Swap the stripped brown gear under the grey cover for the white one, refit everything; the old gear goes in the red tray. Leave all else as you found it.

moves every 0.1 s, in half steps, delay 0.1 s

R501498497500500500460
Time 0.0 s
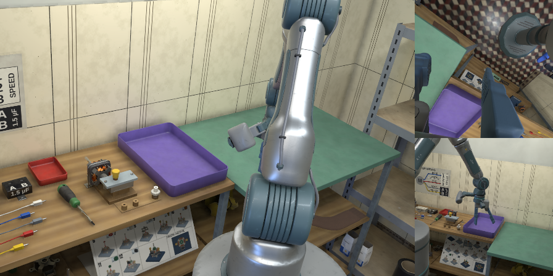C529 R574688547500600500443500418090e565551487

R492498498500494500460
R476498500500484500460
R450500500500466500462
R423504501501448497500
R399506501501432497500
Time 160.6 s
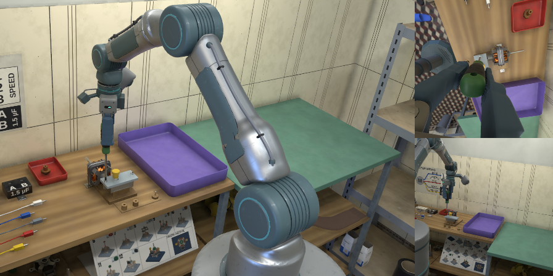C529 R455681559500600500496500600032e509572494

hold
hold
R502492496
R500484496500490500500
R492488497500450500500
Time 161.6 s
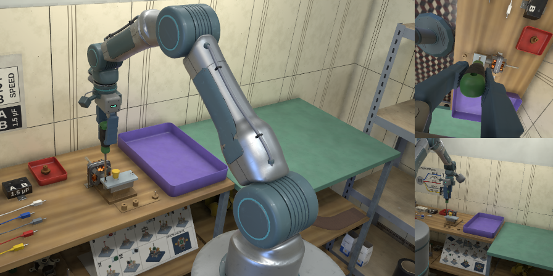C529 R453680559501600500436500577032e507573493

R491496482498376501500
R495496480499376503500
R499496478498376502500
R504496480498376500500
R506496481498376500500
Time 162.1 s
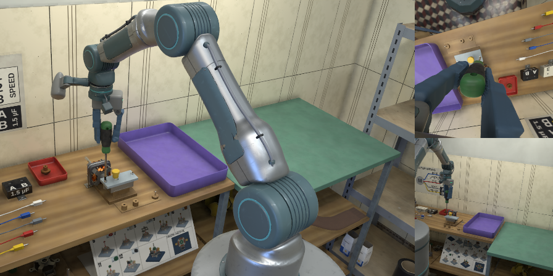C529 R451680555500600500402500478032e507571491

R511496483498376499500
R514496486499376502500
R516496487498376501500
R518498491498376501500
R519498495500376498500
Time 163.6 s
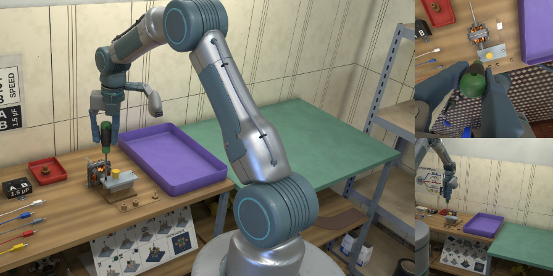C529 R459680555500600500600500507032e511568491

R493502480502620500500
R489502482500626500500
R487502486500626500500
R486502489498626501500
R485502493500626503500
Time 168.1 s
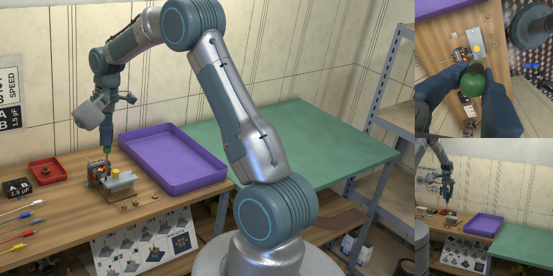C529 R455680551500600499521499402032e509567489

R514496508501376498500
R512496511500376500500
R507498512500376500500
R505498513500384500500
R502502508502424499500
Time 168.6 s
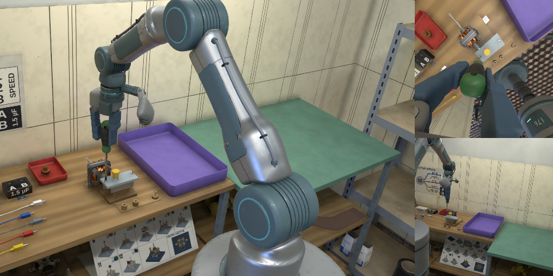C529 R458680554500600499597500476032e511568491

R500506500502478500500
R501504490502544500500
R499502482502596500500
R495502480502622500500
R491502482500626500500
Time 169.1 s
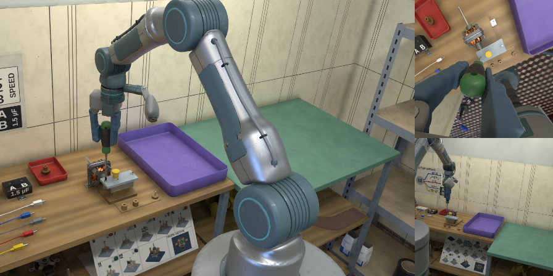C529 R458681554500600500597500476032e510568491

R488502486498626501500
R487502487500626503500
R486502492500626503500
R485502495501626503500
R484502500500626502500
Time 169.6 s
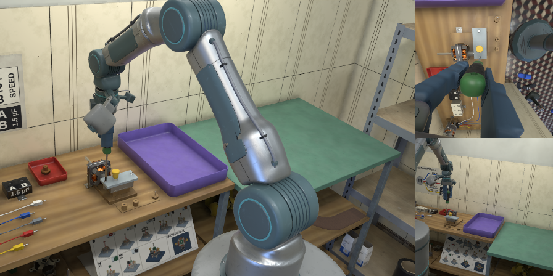C529 R455681551501600501522501402032e509568489

R484502502500626502500
R487502505502626502500
R488502508504626503500
R493502513502626503500
R496500515503628503500
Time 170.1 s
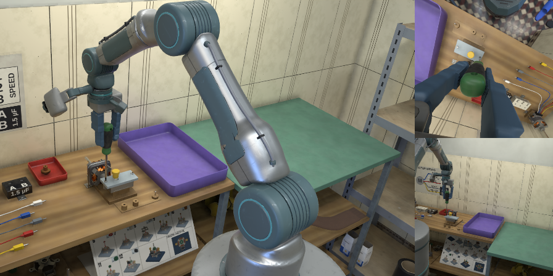C529 R451681552501600500422501437032e506571490

R499500515504628502500
R502500515504626501500
R508500514504626500500
R511500512502626500500
R513500510502626499500
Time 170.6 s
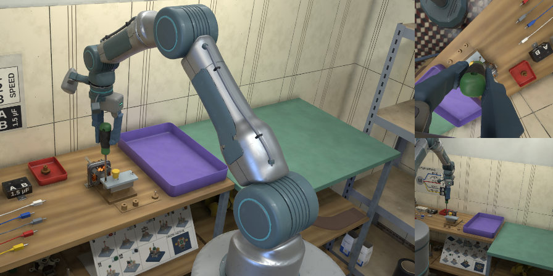C529 R451681557501600499409501542032e506573493

R516500508503626498500
R517500501504626498500
R519500499503618499500
R513500497502576499500
R506500496500532498500
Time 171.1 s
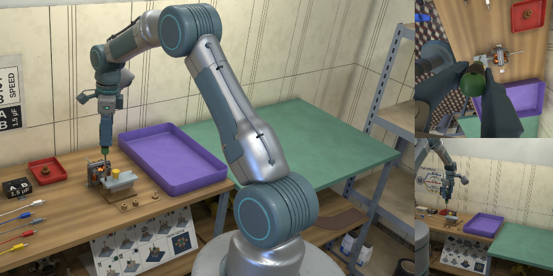C529 R455681559500600500497500600032e508572494

hold
R502500496
hold
R500492496
R498484496500490498500
R492488497500450500500
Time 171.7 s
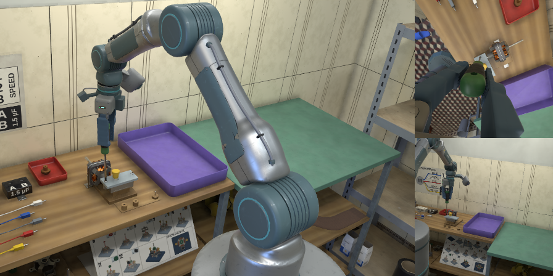C529 R455681559500600500511500599032e508572494

R488498497500404500500
R484502493500380500500
R484498488500376502500
R490496484499376502500
R494496482499376502500
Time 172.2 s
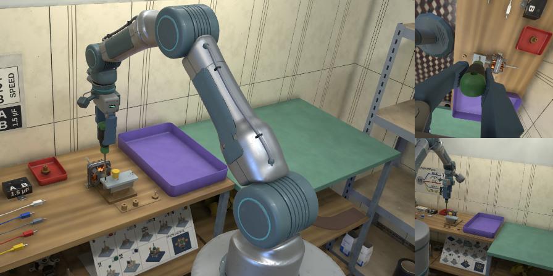C529 R452680558501600500437500578032e507573493

R495496481498376501500
R498496481498376501500
R502496481498376500500
R506498480498376500500
R510498482498376501500
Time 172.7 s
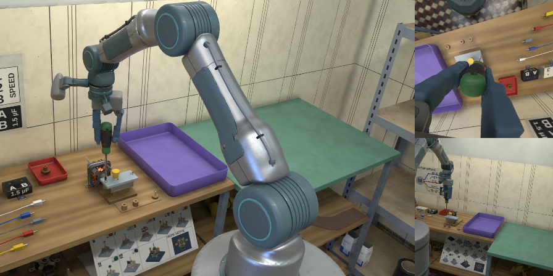C529 R451680554500600501402500478032e507571491

R512496484497376501500
R514496488497376500500
R517498492499376498500
R518498496500376500500
R518496500500376500500
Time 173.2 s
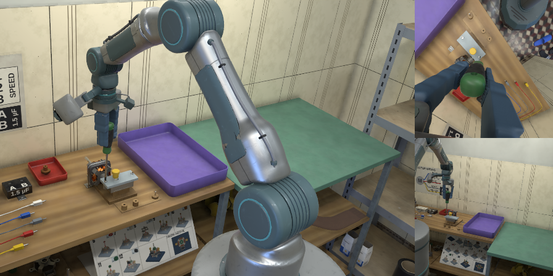C529 R454680551500600500477500403032e508568489

R518496502498376500500
R515496505500374500500
R513498510500374500500
R510496513501376498500
R506496513502376499500
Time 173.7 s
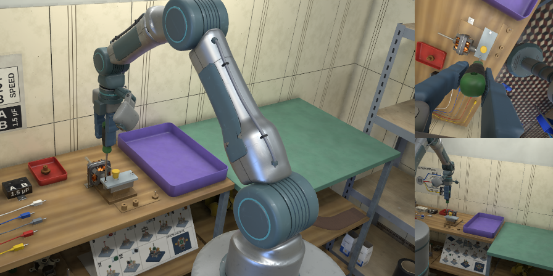C529 R458680552499600499577500437032e511567490

R502498513500384500500
R501502506500426500500
R500506500502478500500
R501504490502544500500
R501502484502594500500
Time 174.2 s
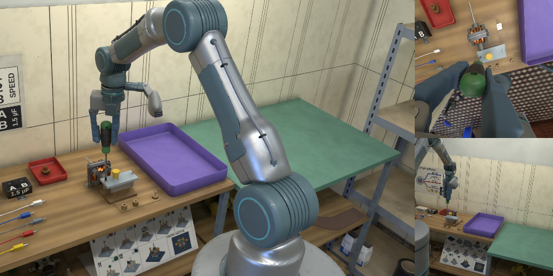C529 R458681555500600500600500507032e510569492

R497502482502620500500
R493502481500626500500
R490502485500628500500
R489502486500626503500
R487502490500626503500
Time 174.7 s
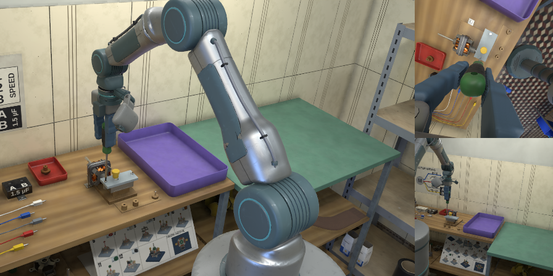C529 R457681552501600501562500421032e510567490

R484502492501626503500
R482502498500626502500
R484502502500626502500
R487500505500626502500
R488502508503626503500
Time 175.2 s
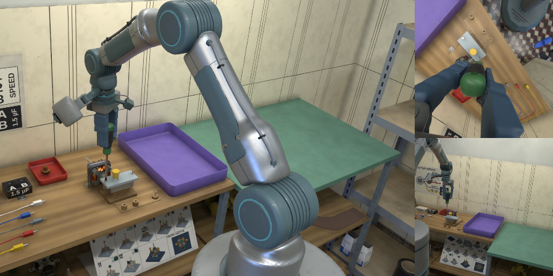C529 R453681551501600500457501410032e507569490

R490500510504628502500
R494500513503628503500
R499500515502626501500
R502500515502624500500
R506500514504626500500
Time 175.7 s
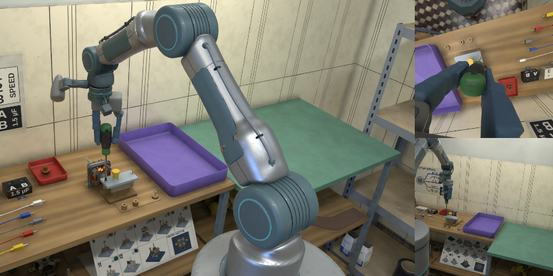C529 R451681555501600499400501499032e506572492

R509500513504626499500
R511500510504626498500
R514500509502626499500
R517500504503626500500
R518500500503618499500
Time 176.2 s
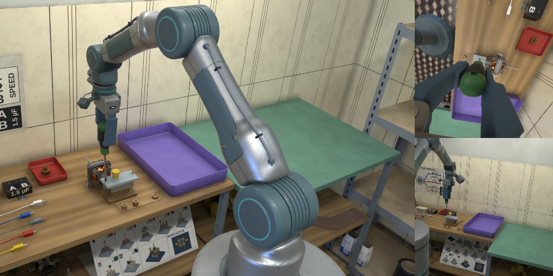C529 R453681558500600499456501590032e507573494

R511500497502576499500
hold
hold
R502500496500500498500
hold
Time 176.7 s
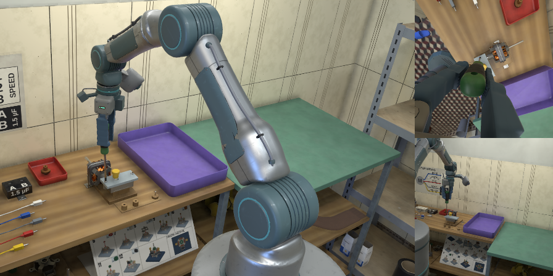C529 R455681559500600500510500600032e508572494

hold
R502492496
R498484496500492500500
R491486495500450500500
R485496493500404500500
R484504491500380500500
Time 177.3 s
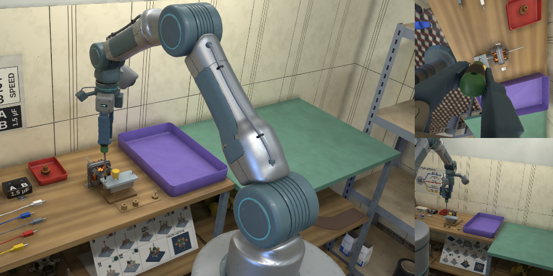C529 R454679559500600500487500599032e508572493

R487500488500378502500
R492496485499376502500
R495496481499376502500
R497496480498376501500
R500496480498376501500
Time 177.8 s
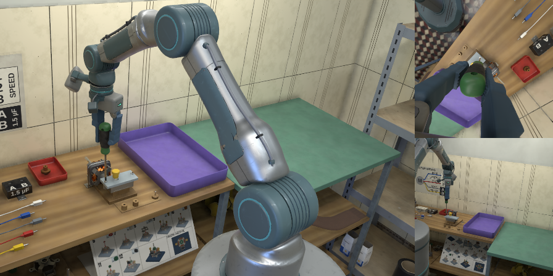C529 R451680556500600500406500533032e506572492

R504496481498376502500
R508498482498376502500
R512496484498376500500
R513496486500376500500
R516496490500376500500
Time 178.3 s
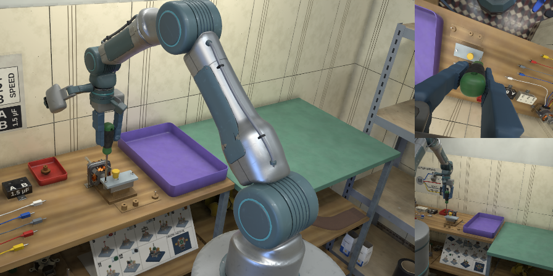C529 R452680552500600500429500430032e507569490

R519498492497376500500
R519498498497376499500
R516498500500376500500
R516496504500376500500
R515494507500376498500
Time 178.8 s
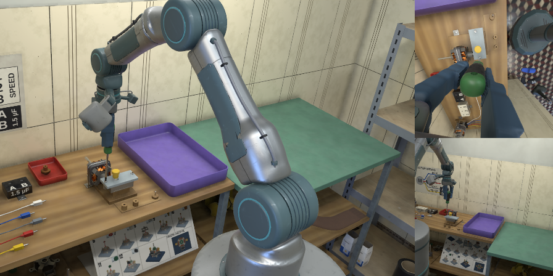C529 R456680551499600500532500405032e510567489

R512496512501376498500
R509498514500374500500
R506498513500374500500
R501498511500384500500
R500502506502426500500
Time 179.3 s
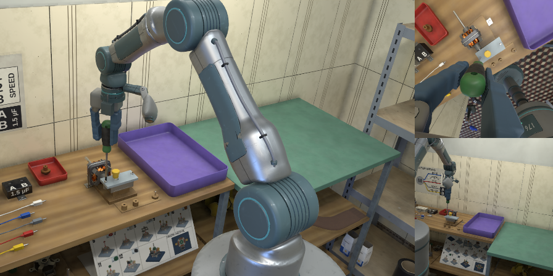C529 R459680555500600500599500487032e511568491

R500506500502478500500
R501504490502544500500
R501502484502594500500
R499502480500622500500
R495502481500626500500
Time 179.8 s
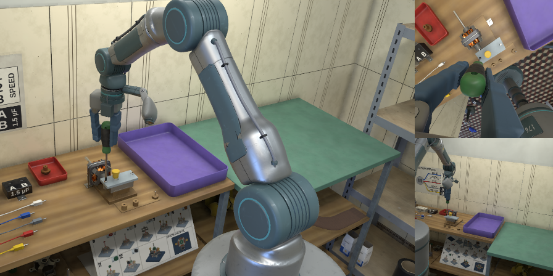C529 R458681554500600501594500466032e510568491

R492502484500626500500
R489502486500626500500
R486500489500626503500
R485500490501626503500
R484500496501626502500
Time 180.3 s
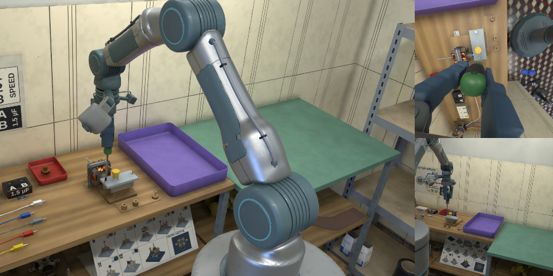C529 R456681551501600501511501401032e509568489

R484500500500626502500
R484500503501626504500
R487500506503628503500
R489500509504628502500
R493500512503626503500
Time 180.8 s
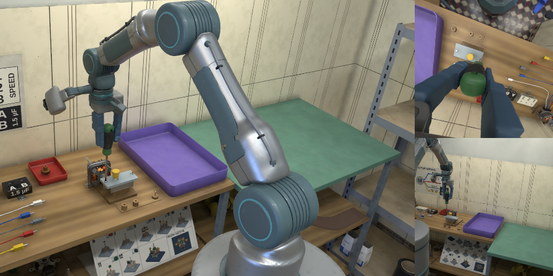C529 R452681552501600500415501447032e507570490

R496500516502626501500
R500500516502626500500
R504500514504626500500
R507500513504626499500
R511500510504626498500
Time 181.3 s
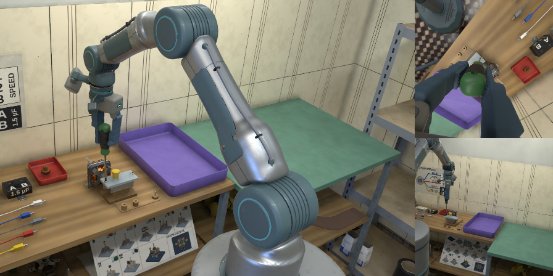C529 R451681556500600499415501552032e506573493

R513500510502626499500
R516500506503624500500
R517500502503616499500
R511500497502576499500
hold
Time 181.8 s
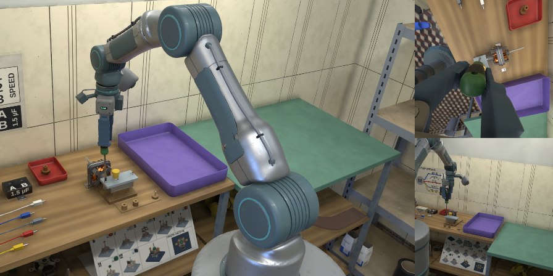C529 R454681559499600500505500600032e508572494

R502500496
R502500496500500498500
hold
hold
R500490496
R498484496500490498500
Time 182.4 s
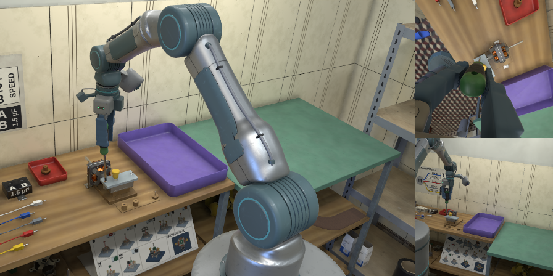C529 R454681559500600500511500599032e508572494

R491488495500450500500
R487498493500404500500
R486502489498380500500
R487500486500376502500
R491498482498376504500
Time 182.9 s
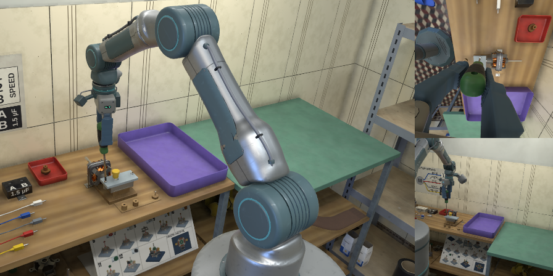C529 R452680558501600500456501590032e506573493

R497496479499376502500
R500496480498376501500
R502496479498376501500
R506496480498376500500
R510496482498376502500
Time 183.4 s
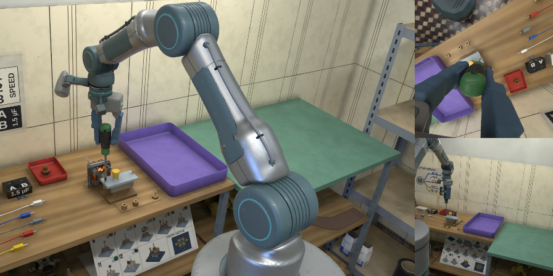C529 R451680554500600500400500500032e506571491

R514496485498376501500
R516496490497376501500
R516498492498376499500
R519498495500376500500
R519496497500376500500
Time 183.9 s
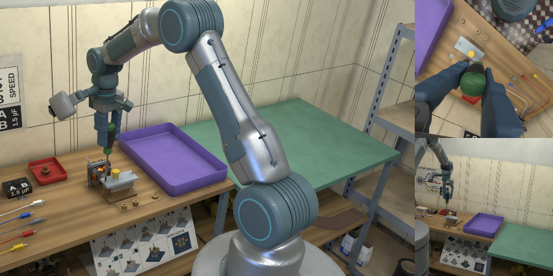C529 R454680551500600500456500410032e508568489

R519496502500376500500
R516496508500376498500
R514498511498376500500
R510496511498376499500
R508496513500376500500
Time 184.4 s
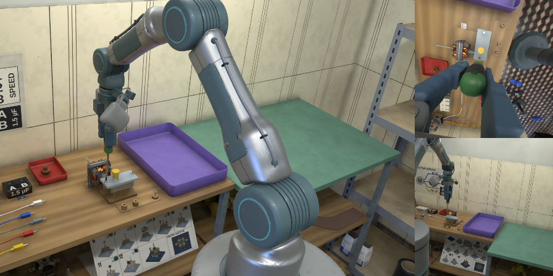C529 R458680552500600499561500421032e510567490

R502496514503374500500
R498498513500382500500
R498498507500424500500
hold
hold
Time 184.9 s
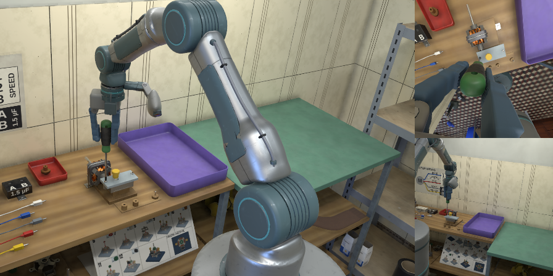C529 R458681556500600499600500507032e510569492

R500494496502500500500
hold
R500498498
R500504496500498502500
R502510496500506502500
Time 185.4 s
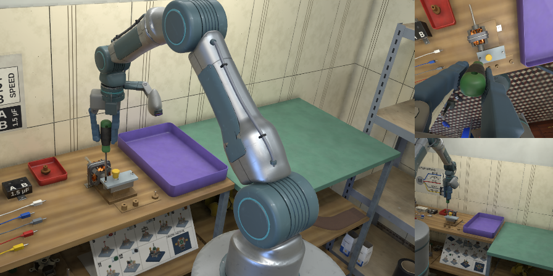C529 R458680556500600500600500509032e510569492

R503508490500544500500
R503504486500586500500
R502504482500608500500
R498504482500612500500
R495504483500612500500
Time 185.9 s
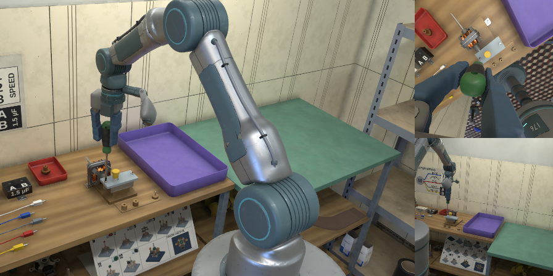C529 R459681554499600500592501461032e511568491

R492504484500610500500
R493504487499594501500
R494504491499574502500
R495504491499564502500
R492504491499562502500
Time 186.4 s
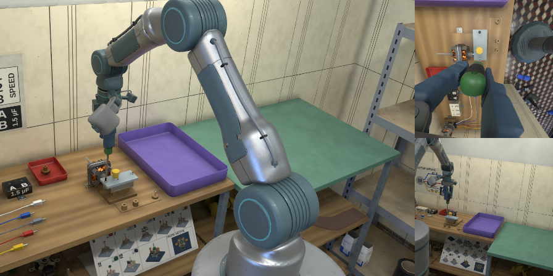C529 R457681552500600501530501405032e509568490

R493504493500564502500
R492504495498564502500
R492504496498562502500
R492504497500562500500
R491504496500562500500
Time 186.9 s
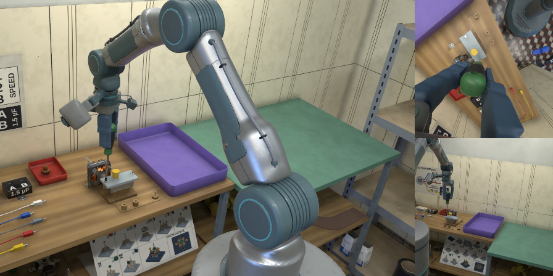C529 R455681551500600500475500403032e508568489

R493504498501564502500
R493504499499564503500
R494504502499564503500
R493504501500564503500
R494504503500564503500
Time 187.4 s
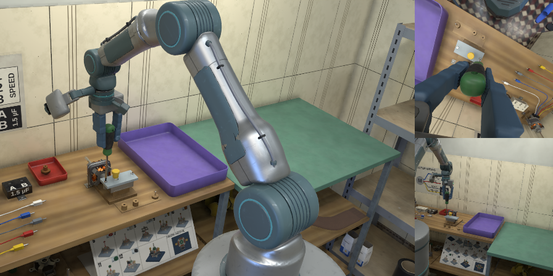C529 R453681552501600500428501430032e507570490

R495504503500564503500
R495504504501566503500
R496504504501566503500
R496504505501566503500
R497504505501566502500
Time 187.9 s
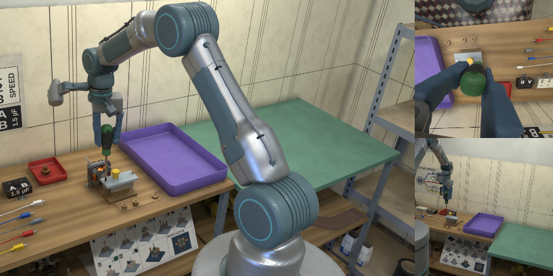C529 R451681553501600500403501478032e506571491

R499504506502568502500
R500504506502568502500
R501504508502568502500
R502504508500568502500
R502504508501568502500
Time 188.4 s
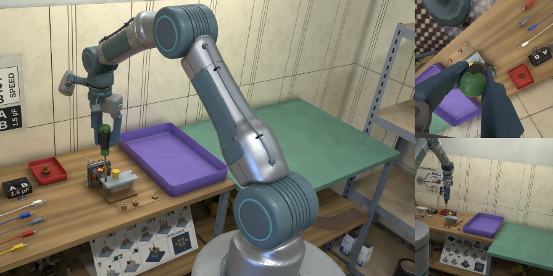C529 R451681555501600500405501532032e506573492

R504504505503568501500
R505504504503570501500
R506504505503570500500
R507504505501570501500
R507504504502570501500
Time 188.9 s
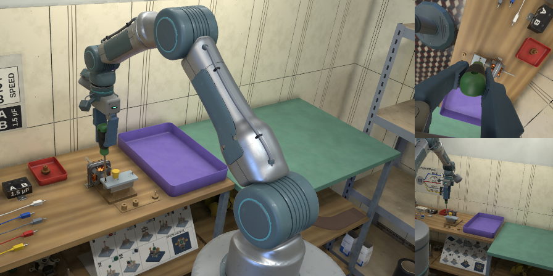C529 R451681557501600499436501576032e506574494

R508504503502570501500
R510504503503572499500
R510504502503572499500
R510504501502570501500
R510504500502568500500
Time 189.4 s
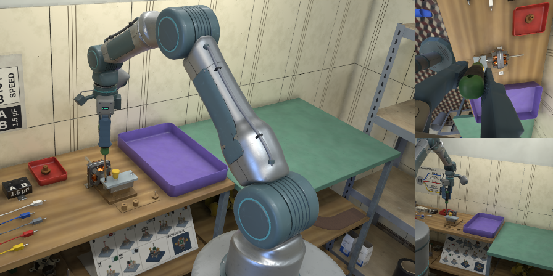C529 R453681559500600499486501599033e507573494

R512504498502568500500
R512504497502568500500
R509502496502570500500
R509502495502566499500
R505502496500546500500
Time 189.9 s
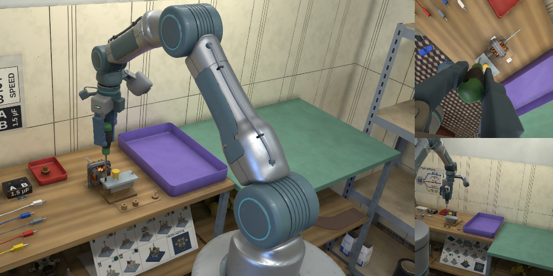C529 R455681559500600500540500592032e508572494

hold
hold
hold
hold
hold
